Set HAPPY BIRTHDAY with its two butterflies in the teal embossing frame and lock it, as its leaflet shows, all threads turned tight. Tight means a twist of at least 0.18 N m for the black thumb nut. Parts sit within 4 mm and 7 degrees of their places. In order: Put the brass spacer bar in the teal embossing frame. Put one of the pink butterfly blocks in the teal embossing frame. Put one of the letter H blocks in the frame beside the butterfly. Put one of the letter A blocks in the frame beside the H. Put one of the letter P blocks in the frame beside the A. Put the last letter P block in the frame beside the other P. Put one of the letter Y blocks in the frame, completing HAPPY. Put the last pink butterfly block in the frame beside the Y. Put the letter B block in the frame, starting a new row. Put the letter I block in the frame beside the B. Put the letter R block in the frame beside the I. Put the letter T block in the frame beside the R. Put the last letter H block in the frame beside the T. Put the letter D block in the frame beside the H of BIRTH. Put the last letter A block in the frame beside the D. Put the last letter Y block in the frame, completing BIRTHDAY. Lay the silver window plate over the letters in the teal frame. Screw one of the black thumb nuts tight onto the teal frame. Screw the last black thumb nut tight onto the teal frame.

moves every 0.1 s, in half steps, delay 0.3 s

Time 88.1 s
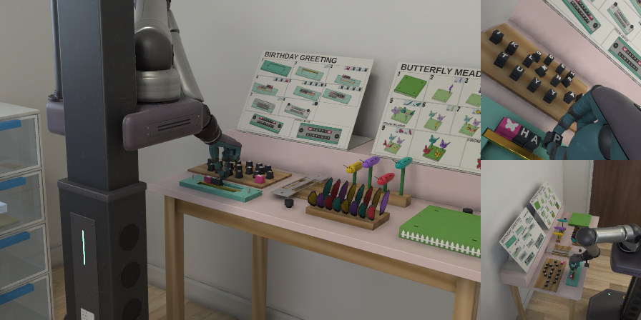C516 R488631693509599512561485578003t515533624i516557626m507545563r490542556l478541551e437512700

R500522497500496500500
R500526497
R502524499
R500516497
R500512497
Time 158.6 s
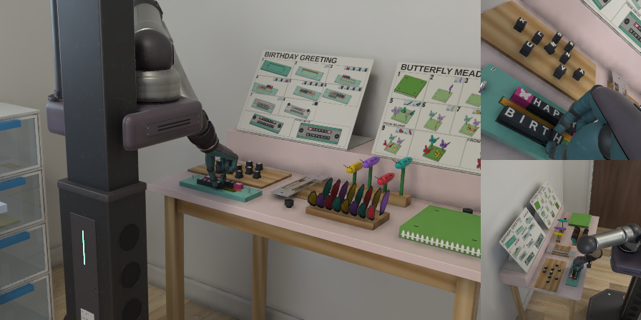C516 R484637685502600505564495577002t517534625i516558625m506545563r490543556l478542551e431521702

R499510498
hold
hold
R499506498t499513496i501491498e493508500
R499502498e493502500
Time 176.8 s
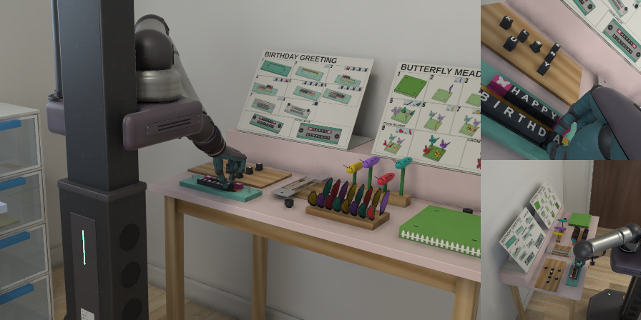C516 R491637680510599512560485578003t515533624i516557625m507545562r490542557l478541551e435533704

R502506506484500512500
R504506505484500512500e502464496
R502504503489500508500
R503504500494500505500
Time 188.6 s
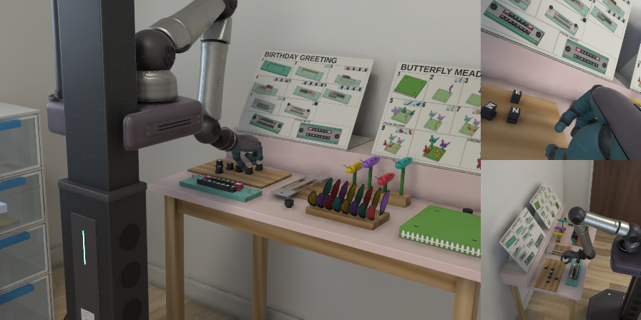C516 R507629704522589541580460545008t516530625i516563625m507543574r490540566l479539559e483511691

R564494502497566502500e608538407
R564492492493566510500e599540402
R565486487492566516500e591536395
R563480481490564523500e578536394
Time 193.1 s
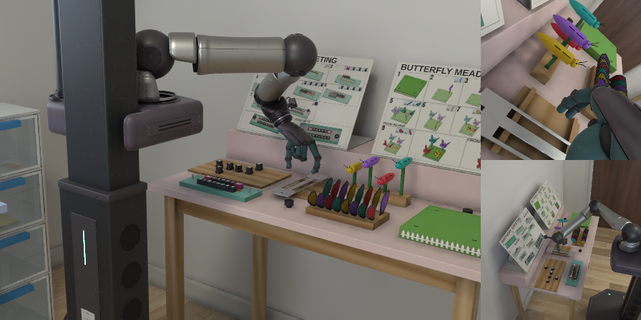C516 R544628695502600498581498441072t515505625i523592626m506592626r490540566l479539559e532540632

Rt500501500i500499500m500499500r500500501l500500501
Rt500505500i500496500m500497500r500500499l500500499
R499504498t500497500i500498500m500499500r500500501l500500501
R500512497i500499500
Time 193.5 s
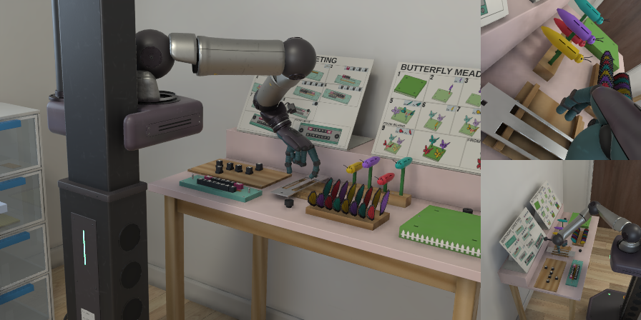C516 R544632695502600497581497441064t515509625i524589626m506588625r490540565l478539559e531542633

R500522497
R500528497502500499500e498526501
R499530496
R499530496
R499524496
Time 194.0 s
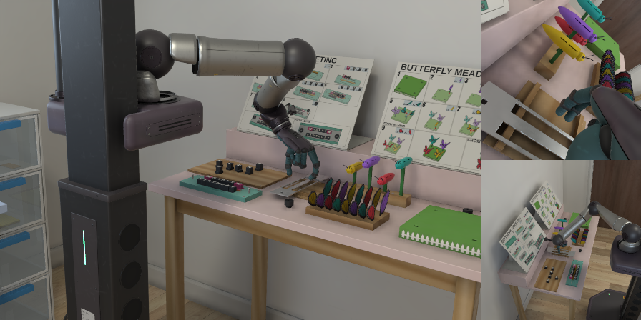C516 R544634695502600498581497441065t515507625i524587626m506587625r490540566l478539560e531543633

R500518497
R499510498
hold
hold
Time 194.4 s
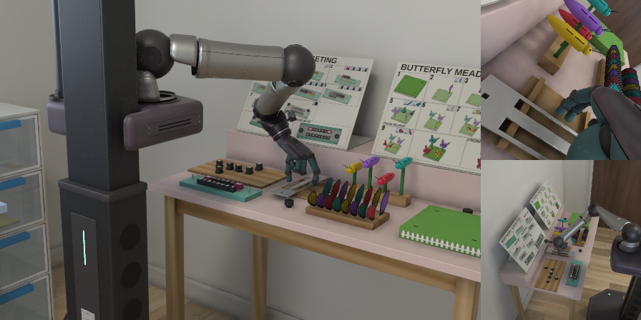C516 R544638695503600498581497441065t515507625i524587626m506587625r490540566l478539560e531547633

Rt500503500i500496500m500495500
hold
Rt500504500i500496500m500495500
Rt500503500i500495500m500495500
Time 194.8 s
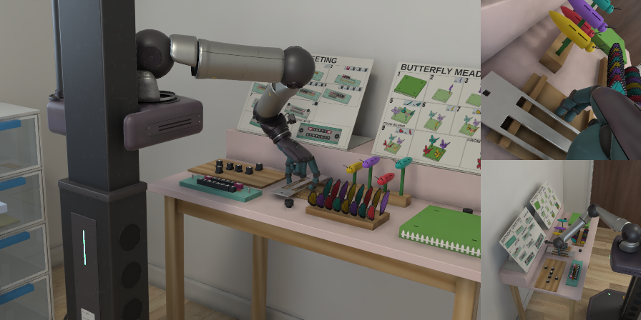C516 R545640695503600498581497441065t515507625i524587626m506587625r490540566l478539560e531547633

Rt500504500i500495500m501500500
Rt500499500i500499500m500501500
Rt500504500i500499500m500498500r500500499l501500499
Rt500509499i500497499m500495499r500500497l501500497
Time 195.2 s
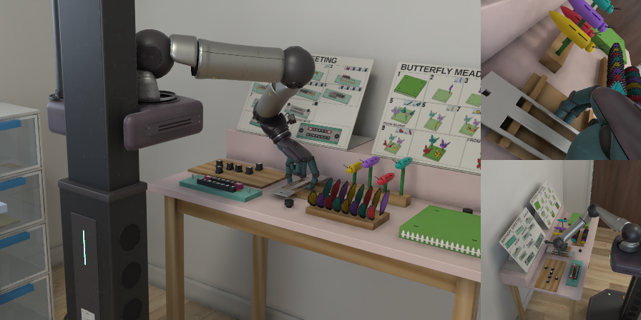C516 R544640695503600498581497441056t515509625i524581626m506581625r490540566l478539560e531547633

hold
Rt500509499i499495499m500495499r500500497l501500497
Ri499495500r500500497l501500497
Rm500495499r500500497
Rr500500497l500500498
hold
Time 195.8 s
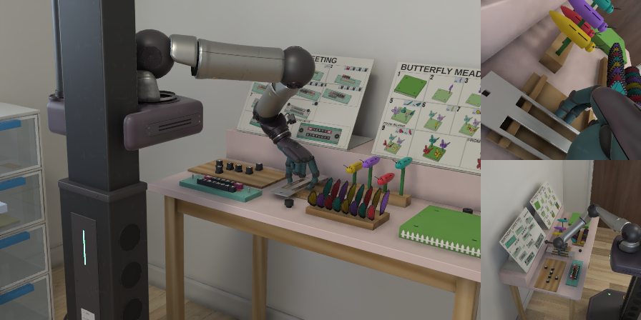C516 R544640695503600498581497441055t515511624i524581625m506581625r490540563l479539557e531547633

Rr500501497l500500498
R500496500
R500490500
R499478498r499501499l500501499
R499468498
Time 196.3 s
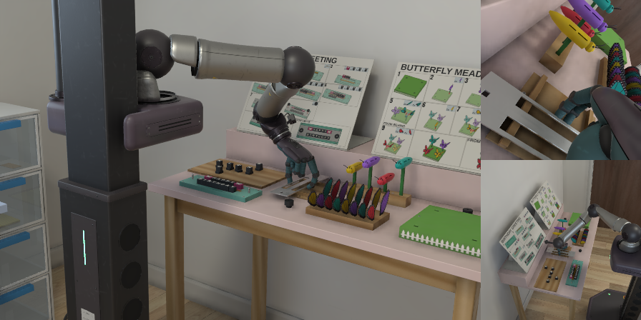C516 R544640695503600498581497441055t515510624i523580625m506580625r491540559l479539553e531547633

R499460498
R499456498t501509500r500501499l500501499
R494458499500496500500
R486464498500490500500
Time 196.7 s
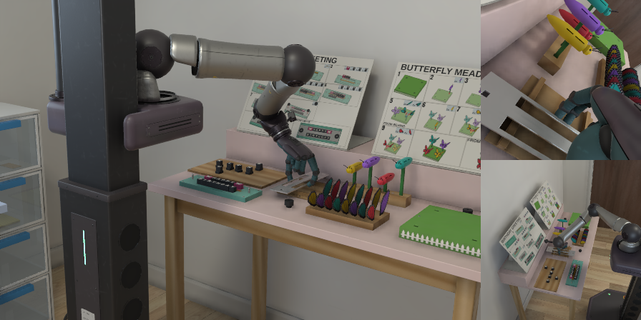C516 R545638695503600498581497441055t515510624i523580625m506580625r490541557l479540552e531546633

R472474496500480500500
R456486495500470500500e504486485
R444496492498460501500
R438502494500456503500
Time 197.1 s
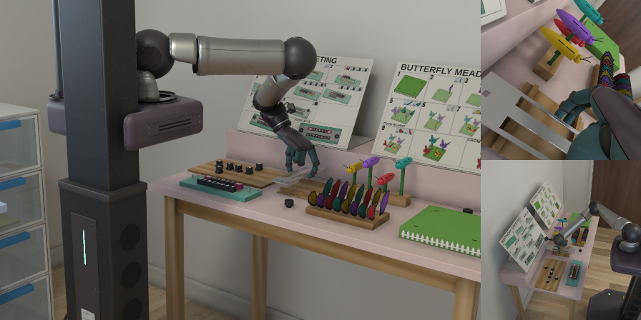C516 R544631695503600498582497443055t516510625i523580625m506580625r490542556l478541551e532541632

R437504492501454502500
R435504493501454502500
R435504493500454500500e502488489
R435502493500454500500
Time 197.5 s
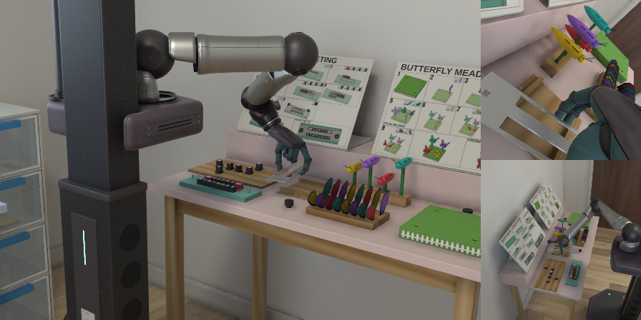C516 R536630694503600498592497460055t516510625i523580625m506580625r490542556l478541551e532538629

R437504492500454500500
R437504492500452500500
R437504492501452502500
R437504492500454500500e500490497
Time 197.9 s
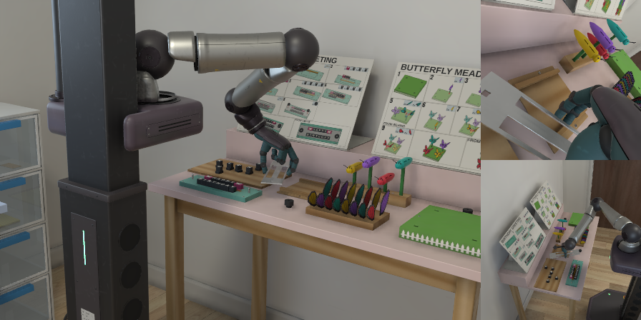C516 R526631693503600499599497486055t516510625i523580625m506580625r490542556l478541551e532536627

R437502492501454502500e499492496
R435504493500454500500e500496500
R435504493500454500500e500494503
R435504493500454500500
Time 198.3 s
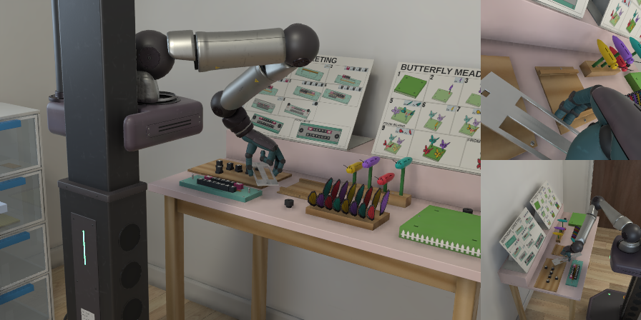C516 R515631692503600500599497513055t516510625i523580625m506580625r490542556l478541551e532533627

R437504492500454500500
R437504492500452500500
R436504491500454500500e499494508
R436502491500454500500e497496510
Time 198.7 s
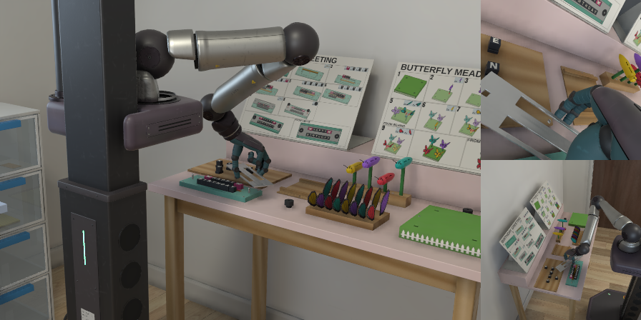C516 R505632691503600501592497539055t516510625i523580625m506580625r490542556l478541551e532532627

R440502493500456500500e497498510
R445502493500460500500e499496508
R454502495500466500500
R465502496501474502500
